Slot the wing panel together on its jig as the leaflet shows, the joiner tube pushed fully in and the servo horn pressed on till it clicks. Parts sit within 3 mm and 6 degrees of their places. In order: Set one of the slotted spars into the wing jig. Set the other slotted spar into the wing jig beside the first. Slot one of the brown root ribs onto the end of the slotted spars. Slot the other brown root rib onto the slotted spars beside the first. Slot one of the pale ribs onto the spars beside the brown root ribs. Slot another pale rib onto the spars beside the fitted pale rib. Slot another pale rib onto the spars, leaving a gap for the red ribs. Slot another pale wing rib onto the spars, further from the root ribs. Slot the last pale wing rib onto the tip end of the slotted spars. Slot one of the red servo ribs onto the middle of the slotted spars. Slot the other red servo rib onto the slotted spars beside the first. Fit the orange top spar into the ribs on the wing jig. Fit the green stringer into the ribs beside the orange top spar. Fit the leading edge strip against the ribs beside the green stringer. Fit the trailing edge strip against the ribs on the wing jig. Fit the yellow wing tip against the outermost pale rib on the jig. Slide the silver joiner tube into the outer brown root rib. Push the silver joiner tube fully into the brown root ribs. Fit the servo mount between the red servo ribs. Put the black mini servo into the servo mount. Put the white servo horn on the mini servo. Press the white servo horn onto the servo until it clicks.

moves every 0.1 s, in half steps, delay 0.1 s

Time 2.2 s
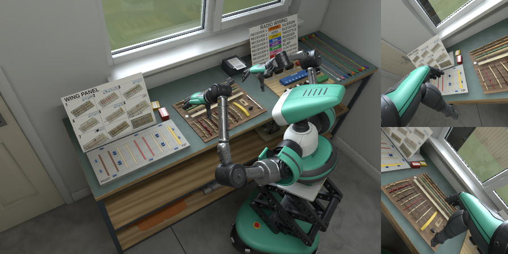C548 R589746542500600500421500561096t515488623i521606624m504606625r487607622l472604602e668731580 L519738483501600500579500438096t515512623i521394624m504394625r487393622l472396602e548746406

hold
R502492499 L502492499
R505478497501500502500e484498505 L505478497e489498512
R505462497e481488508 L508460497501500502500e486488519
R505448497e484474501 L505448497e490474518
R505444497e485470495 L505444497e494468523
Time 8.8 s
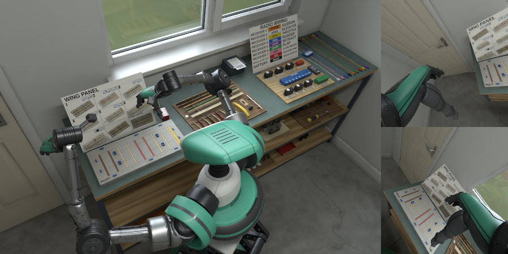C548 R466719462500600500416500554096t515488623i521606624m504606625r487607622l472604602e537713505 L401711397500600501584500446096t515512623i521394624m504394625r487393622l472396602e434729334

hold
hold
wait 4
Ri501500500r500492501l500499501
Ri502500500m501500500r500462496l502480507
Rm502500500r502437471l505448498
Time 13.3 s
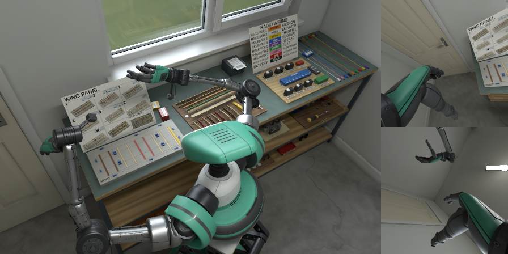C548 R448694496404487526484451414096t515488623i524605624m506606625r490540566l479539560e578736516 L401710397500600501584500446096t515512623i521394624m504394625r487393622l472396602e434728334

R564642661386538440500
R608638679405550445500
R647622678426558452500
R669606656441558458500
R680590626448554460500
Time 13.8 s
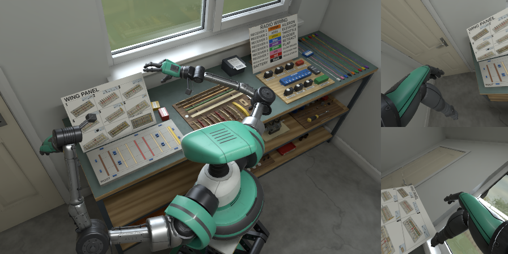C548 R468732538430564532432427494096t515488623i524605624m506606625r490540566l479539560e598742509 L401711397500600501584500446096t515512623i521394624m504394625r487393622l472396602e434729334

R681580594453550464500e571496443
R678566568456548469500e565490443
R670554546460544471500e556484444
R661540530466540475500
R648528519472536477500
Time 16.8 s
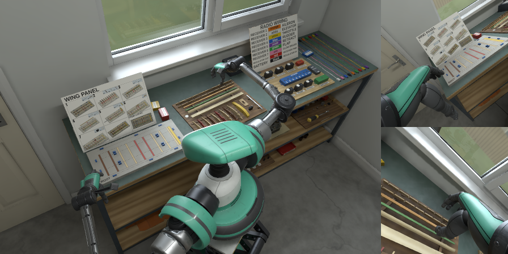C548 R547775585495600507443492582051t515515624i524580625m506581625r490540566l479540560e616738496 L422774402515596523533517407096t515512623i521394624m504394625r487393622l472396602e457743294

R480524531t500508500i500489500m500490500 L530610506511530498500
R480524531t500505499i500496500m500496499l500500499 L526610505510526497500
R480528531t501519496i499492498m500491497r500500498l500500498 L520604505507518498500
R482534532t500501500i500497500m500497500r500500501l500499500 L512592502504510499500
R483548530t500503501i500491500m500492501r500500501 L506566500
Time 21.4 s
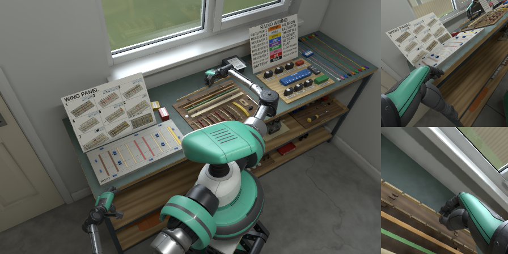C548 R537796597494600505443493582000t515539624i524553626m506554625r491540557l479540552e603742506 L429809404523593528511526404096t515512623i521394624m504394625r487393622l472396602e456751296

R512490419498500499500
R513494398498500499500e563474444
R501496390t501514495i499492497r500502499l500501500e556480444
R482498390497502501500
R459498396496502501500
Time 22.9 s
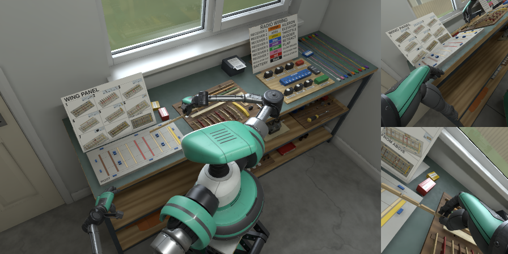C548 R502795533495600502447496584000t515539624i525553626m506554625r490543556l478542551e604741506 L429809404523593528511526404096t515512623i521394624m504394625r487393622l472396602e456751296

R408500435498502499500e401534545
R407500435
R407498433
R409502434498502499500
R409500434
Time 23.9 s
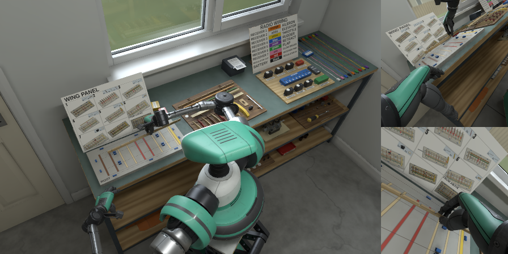C548 R455795497496600499448499586000t515539624i525553626m506554625r490543556l478542551e547756514 L429809404523593528511526404096t515512623i521394624m504394625r487393622l472396602e456751296

R461504471
R482506485
R492504493
R496504499
hold
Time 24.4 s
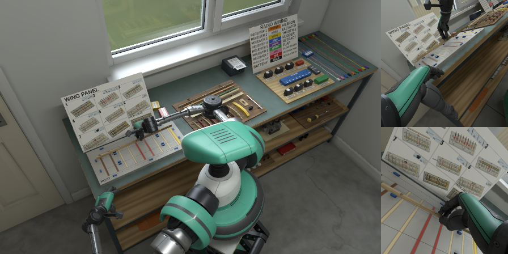C548 R445796490496600499449498586000t515539624i525553626m506554625r490543556l478542551e535757510 L429809404523593528511526404096t515512623i521394624m504394625r487393622l472396602e456751296

R500500500
hold
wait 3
R501506503503504499500
R501512503504508499500
R501512503504508499500
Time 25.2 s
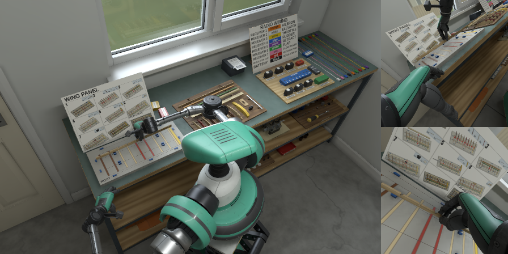C548 R445797490496600500450498587000t515539624i525553626m506554625r490543556l478542551e535758510 L429809404523593528511526404096t515512623i521394624m504394625r487393622l472396602e456751296

R501508503504506499500
hold
hold
R500500500
hold
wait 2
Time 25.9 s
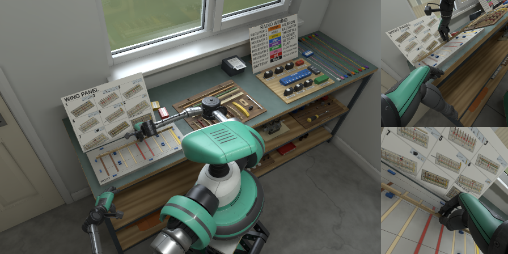C548 R445799491496600503454496589000t515539624i525553626m506554625r490543556l478542551e534758509 L429809404523593528511526404096t515512623i521394624m504394625r487393622l472396602e456751296

hold
R501508498
R501518498
R500520500
R500516500t503514495i497492497
R501512498
hold
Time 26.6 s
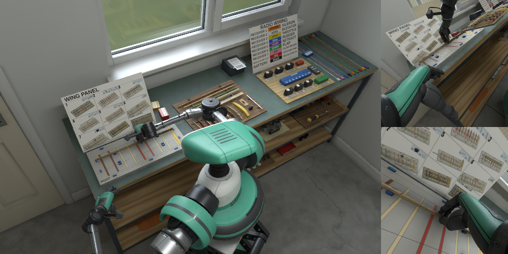C548 R445803491496600503454496589000t515539624i525553626m506554625r490543556l478542551e534760509 L429809404523593528511526404096t515512623i521394624m504394625r487393622l472396602e456751296

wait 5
Rt501507498i499496498m500496498
Rt500499500i500499500m500499500
Ri500501500m500501500
Rt500498500i500502500m500502500
Rt500498500i500502500m500502500
Rt500497500i500503500m500503500
Rt500496500i499506500m500504500r500499502l501498502
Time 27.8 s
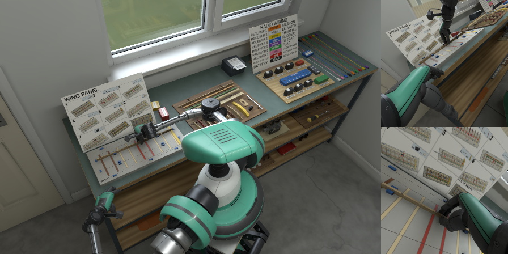C548 R445804490496600503454496588006t515536624i524556626m506557626r490543556l478542551e534760509 L429809404523593528511526404096t515512623i521394624m504394625r487393622l472396602e456751296

Rr500498506l500499503
Ri500503499r500499505l501498506
Rr500499503l500499505
Rr500500502l500500503
Rr500500502l500500502
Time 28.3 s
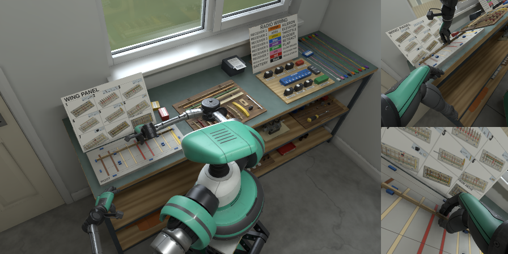C548 R445804490496600503454496588012t515533624i524560625m506561626r490541562l478540557e534760509 L429809404523593528511526404096t515512623i521394624m504394625r487393622l472396602e456751296

Rr500500503
Rl501499502
R500494500r500500502
R500484500r500500502
R505470504r500499501
R513456511e511476510
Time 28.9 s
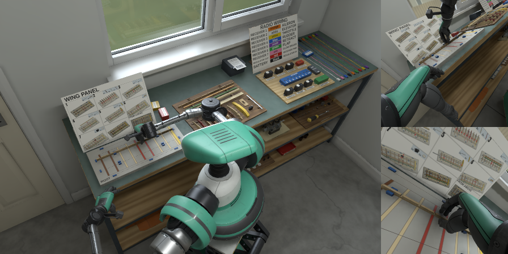C548 R446801491496600503454496588013t515533624i524560625m506561626r490541566l479539560e534759509 L429809404523593528511526404096t515512623i521394624m504394625r487393622l472396602e456751296

R530452528502498501500
R555458549
R574472567500498500500
R581488571500498500500
R583498572
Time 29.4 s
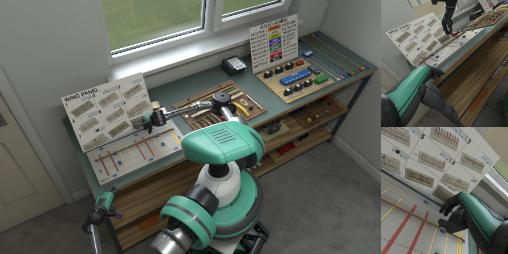C548 R457792502495600504452495588013t515533624i524560625m506561626r490540566l479539559e546755514 L429809404523593528511526404096t515512623i521394624m504394625r487393622l472396602e456751296

R581500571500498500500e608480507
R580498573500496500500e609474499
R582498574
R582500574501498498500
R579500575501498498500
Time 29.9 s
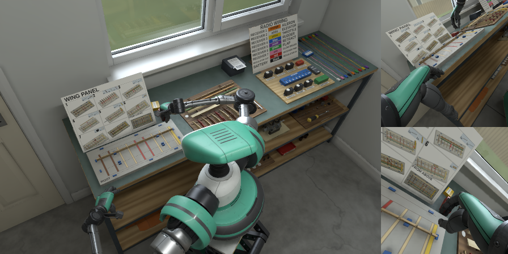C548 R480792524495600504450494587013t515533624i524560625m506561626r490540566l479539559e580749515 L429809404523593528511526404096t515512623i521394624m504394625r487393622l472396602e456751296

R579498577502498501500
R579500577500498500500
R579498577500498500500
R577498576500496500500
R576498578
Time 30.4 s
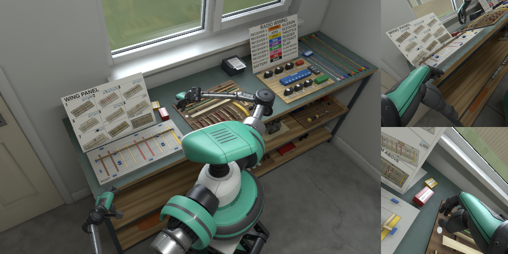C548 R500792545495600504448494585013t515533624i524560625m506561626r490540566l479539559e600743508 L429809404523593528511526404096t515512623i521394624m504394625r487393622l472396602e456751296

R575500580502498501500
R575500580502498501500t500501500i500499500m500499500e537492475
R575500580
R574498579502498501500
R575500580
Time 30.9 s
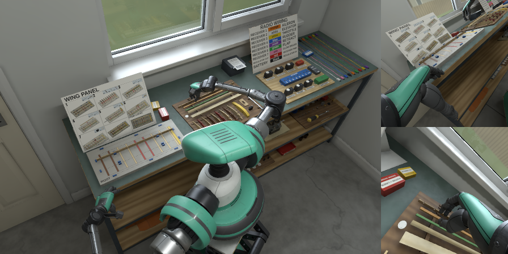C548 R517792564495600504446494584011t515534624i524560625m506560626r490540566l479539559e608740503 L429809404523593528511526404096t515512623i521394624m504394625r487393622l472396602e456751296

R574498579500498500500
R574500579500498500500
R570508576
R567522573503498499500
R552532557
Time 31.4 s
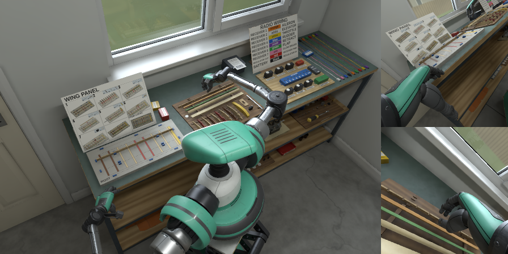C548 R535793585494600504445494583011t515534624i524560625m506560626r490540566l479539559e609739502 L429809404523593528511526404096t515512623i521394624m504394625r487393622l472396602e456751296

R532534535
R514528514500498500500
R505518504
R502510501
hold
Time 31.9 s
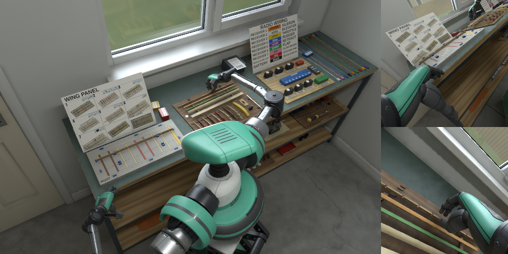C548 R541800592494600504443493582011t515534624i524560625m506560626r490540566l479539559e607741503 L429809404523593528511526404096t515512623i521394624m504394625r487393622l472396602e456751296

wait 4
R500500500
hold
hold
R497514501502502501500
R497526503
R497528503
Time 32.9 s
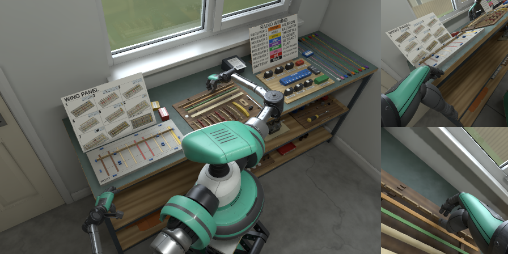C548 R540803593494600505444493583011t515534624i524560625m506560626r490540566l479539559e606741504 L429809404523593528511526404096t515512623i521394624m504394625r487393622l472396602e456751296

R499520502t500503500i500498500m500497500
R503510499t500505500i500496500m500494500
R503502497i500496500
Rt500505500i500495500m500494499
Rt500500499i500495500m500499499
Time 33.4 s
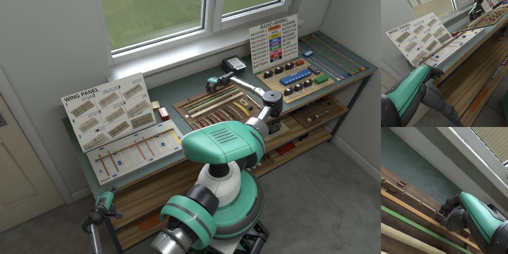C548 R540806593494600505444492583003t515538625i524556625m506555626r490540566l479539559e606741504 L429809404523593528511526404096t515512623i521394624m504394625r487393622l472396602e456751296

Ri500495500
Rt501506498i499499499m500497498
Rt501512497i498498498m499494498r500501498l500501498
R501496498t502517495i498495497m499492497r500500497l501500497
R501474498
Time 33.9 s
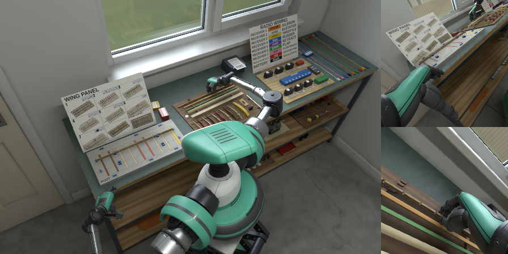C548 R540806593494600505444492583000t515539624i524554625m506554625r490540565l479539558e606741504 L429809404523593528511526404096t515512623i521394624m504394625r487393622l472396602e456751296

R500452500r500500497l501500497
R500452500m500491496r500500497
R500464500t501514495i498493497l500500498
R500480500r500500497l500500498
hold
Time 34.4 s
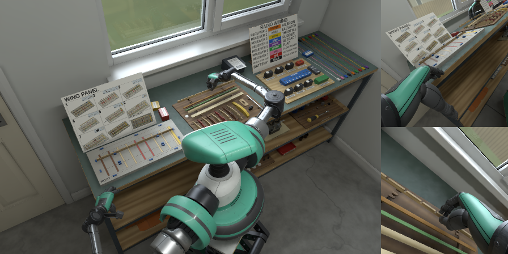C548 R541797593494600505444492583000t515540624i524554625m507554626r490540561l479539555e607740503 L429809404523593528511526404096t515512623i521394624m504394625r487393622l472396602e456751296

Ri499494498r500501497l500501498
hold
R499500496
R502494475r499501499l500501499
R503488450
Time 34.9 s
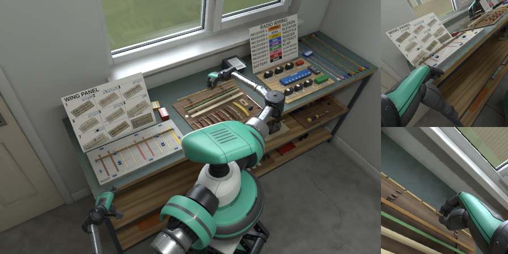C548 R540797592494600505444492583000t515540624i524554625m507554626r490541558l479540552e607740503 L429809404523593528511526404096t515512623i521394624m504394625r487393622l472396602e456751296

R504488423e548484454
R501494403r500501499l500501499
R486498395
R466500399499500497500
R446500406
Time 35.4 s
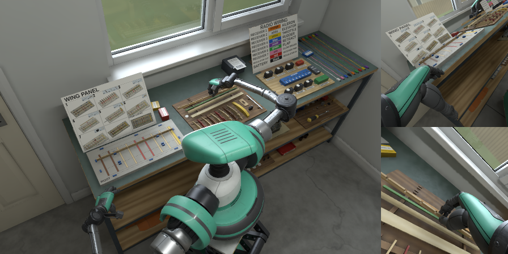C548 R540795570494600506445492583000t515540624i524554625m507554626r490542556l478542551e620734491 L429809404523593528511526404096t515512623i521394624m504394625r487393622l472396602e456751296

R434500413
R425500420e494508511
R423500426e483516524
R428500434498500499500m498491495r500501499
R432500442
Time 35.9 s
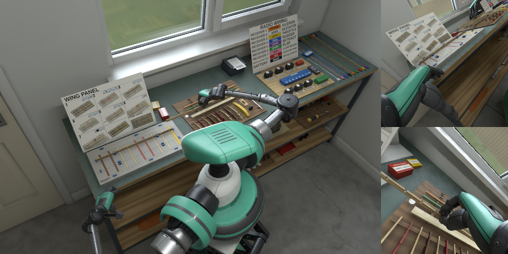C548 R525795550495600506445492583000t515540624i524554625m507554626r490542556l478542551e618735492 L429809404523593528511526404096t515512623i521394624m504394625r487393622l472396602e456751296

R433502444
R432500446
R426500440498500499500
R420500433
R417500428
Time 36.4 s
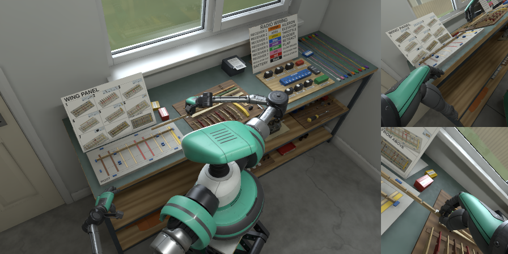C548 R507795534496600505445493583000t515540624i524555625m506553625r490543556l478542551e608739502 L429809404523593528511526404096t515512623i521394624m504394625r487393622l472396602e456751296

R420500427
R420500427501500498500
R421500425
R421498423e389530532
R424498422500502500500
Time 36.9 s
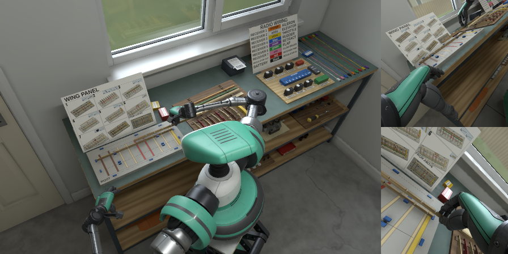C548 R487795514497600506445494583000t515540624i524555625m506553625r490543556l478542551e585749514 L429809404523593528511526404096t515512623i521394624m504394625r487393622l472396602e456751296

R426500422t500513495
R426500421
R427500419498500499500
R427500419e383516484
R432504423e392512476
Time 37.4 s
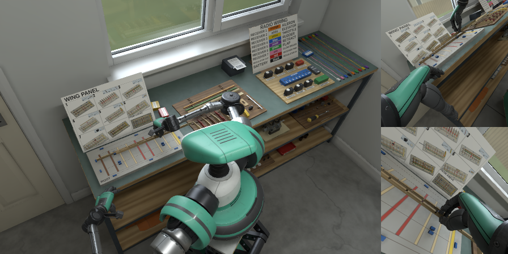C548 R468795493498600505446494584000t515540624i524554625m506553625r490543556l478542551e555756516 L429809404523593528511526404096t515512623i521394624m504394625r487393622l472396602e456751296

R438508429e404512470
R455516448500500500500e433512474
R474518467
R488514485500500500500
R496510494
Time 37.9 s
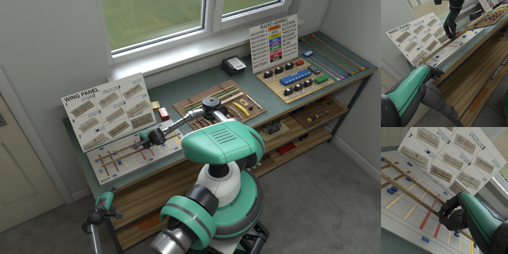C548 R455798477498600506446494584000t515539624i524554625m506553625r490543556l478542551e534759509 L429809404523593528511526404096t515512623i521394624m504394625r487393622l472396602e456751296

R498506499
hold
hold
hold
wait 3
R500506500499496504500
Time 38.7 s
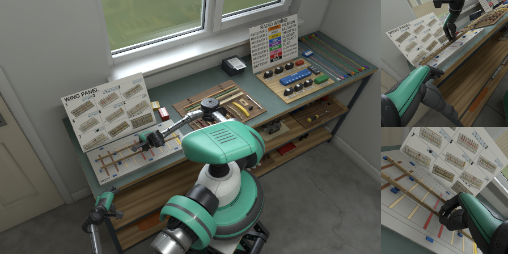C548 R454799476498600506446494584000t515539624i524554625m506553625r490543556l478542551e533760508 L429809404523593528511526404096t515512623i521394624m504394625r487393622l472396602e456751296

R502514501497492508500
R504518501
R502518501
R500512500t499513496
hold
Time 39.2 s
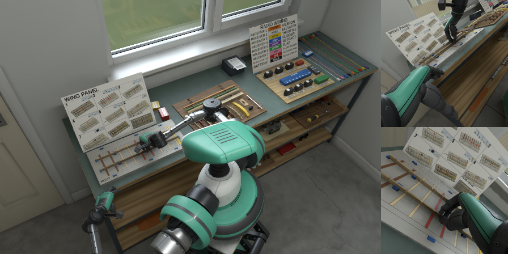C548 R454803476495600504443494582000t515540624i524554625m506553625r490543556l478542551e536762509 L429809404523593528511526404096t515512623i521394624m504394625r487393622l472396602e456751296

hold
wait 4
R501500498
R501498498
R499498497
hold
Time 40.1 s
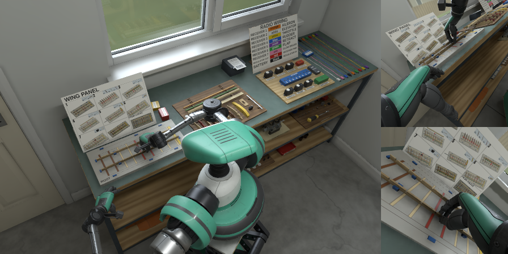C548 R454803476495600504443494582000t514539625i524554625m506553625r490543556l478542551e536762509 L429809404523593528511526404096t515512623i521394624m504394625r487393622l472396602e456751296

R498502499
R500506500
hold
hold
hold
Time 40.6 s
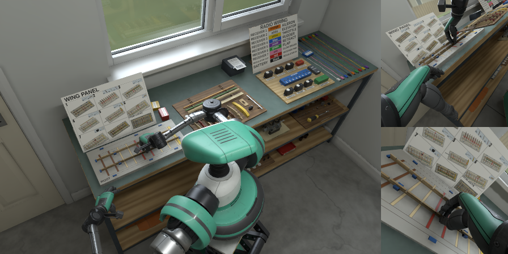C548 R454803476495600504443494582002t514538625i524555626m506554626r490543556l478542551e536762509 L429809404523593528511526404096t515512623i521394624m504394625r487393622l472396602e456751296

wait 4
Rt500507498i499497499m500496498
Rt499500500i500499500m500499500
Rt500499500i500501500m500501500
Rt500498500i500502500m500502500
Rt500498500i500502500m500502500
Rt500497500i500503500m500503500
Rt500496500i500504500m500505500r500499504l500499503
hold
Rr500498507l501498506
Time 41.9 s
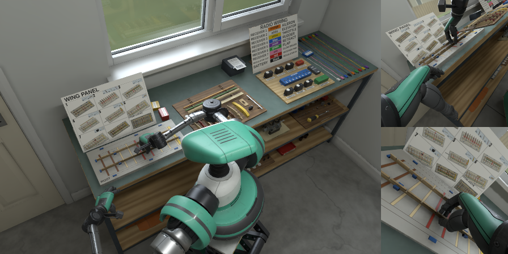C548 R454803476495600504443494582010t514534625i524559625m506558625r490542557l478541552e536762509 L429809404523593528511526404096t515512623i521394624m504394625r487393622l472396602e456751296

Rr500499503l500499503
Rt501500500l500500503
Rr500500502l500500502
hold
hold
R500494500r500500502l501500501
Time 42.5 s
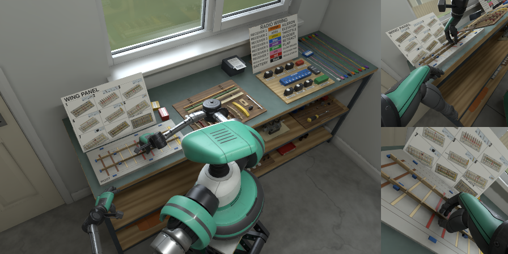C548 R454803476495600504443494582013t515533625i524560625m506560625r490541563l478540558e536762509 L429809404523593528511526404096t515512623i521394624m504394625r487393622l472396602e456751296

R500484500r500500502
R505470504500496500500
R514454514500492500500l500499501
R531450532500482500500
R550460550500470500500e599468533
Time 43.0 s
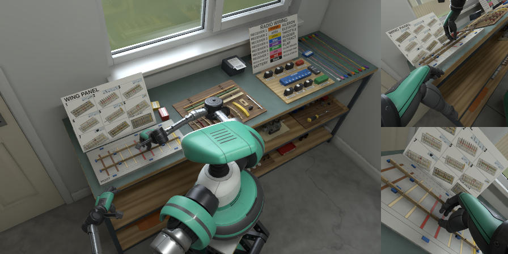C548 R457795479495600504438494578013t515533625i524560625m506560625r490541565l479539559e541758512 L429809404523593528511526404096t515512623i521394624m504394625r487393622l472396602e456751296

R563476563500464500500e630468529
R568490567500462500500e643470517
R568496565502460501500
R570500561501460503500
R573498558499460502500
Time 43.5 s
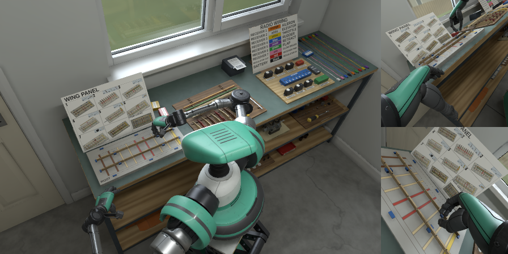C548 R471792494493600503417493555013t515533625i524560625m506560625r490541565l479539560e569752517 L429809404523593528511526404096t515512623i521394624m504394625r487393622l472396602e456751296

R576500555500460500500
R577500553500460500500
R580500550500462500500
R581498548502462501500
R582498544501460503500
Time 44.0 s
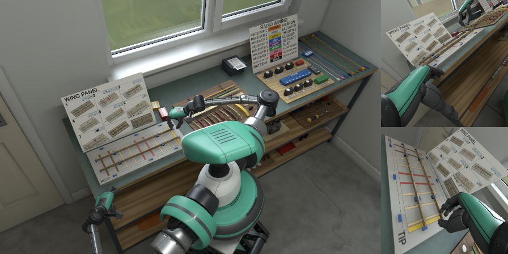C548 R491792508492600500403492523013t515533625i524560625m506560625r490541565l479539560e601743507 L429809404523593528511526404096t515512623i521394624m504394625r487393622l472396602e456751296

R583500542499460502500
R585500541500460500500e545488457
R583500540500460500500e533502467
R584500539500460500500
R585500537500458500500
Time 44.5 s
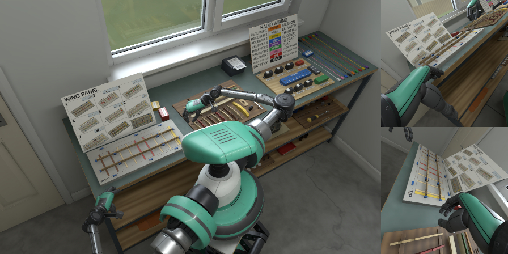C548 R514792521491600497402490484013t515533625i524560625m506560625r490541565l479539560e617738494 L429809404523593528511526404096t515512623i521394624m504394625r487393622l472396602e456750296

R585502535500458500500
R585502537500460500500
R583502536498460499500
R572502530499464497500
R554504521501472498500
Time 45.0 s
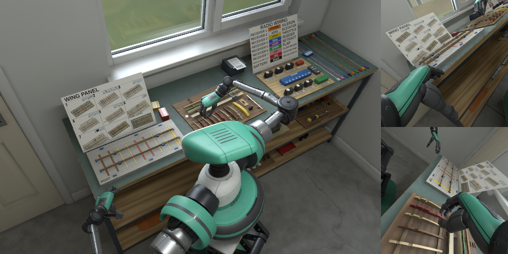C548 R534792530490599494412489454013t515533625i524560625m506560625r490541565l479539560e619739492 L429809404523593528511526404096t515512623i521394624m504394625r487393622l472396602e456751296

R533506514501482498500
R518504509501490498500
R509502503
hold
R500500500
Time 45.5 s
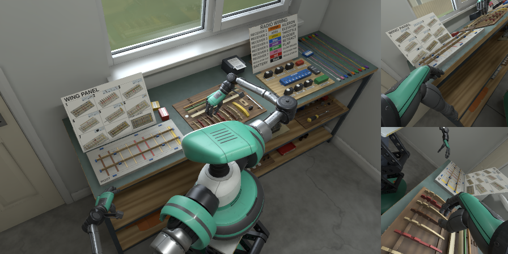C548 R541793533492599494418489444013t515533625i524560625m506560625r490541565l479539560e619739493 L429809404523593528511526404096t515512623i521394624m504394625r487393622l472396602e456750296

hold
hold
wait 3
R499518502499498497500
R499538504499496496500
R501548504
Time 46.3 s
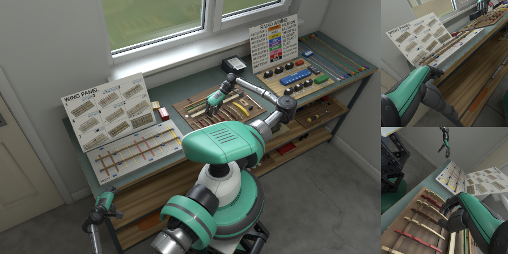C548 R540794533493600493418490444013t515533625i524560625m506560625r490541565l479539560e618739493 L429809404523593528511526404096t515512623i521394624m504394625r487393622l472396602e456750296

R501546503
R500536500
R500526500t500505500i500497500m500497500
R500514500t500507500i500495500m500495500
R498504499i500495500m500495500
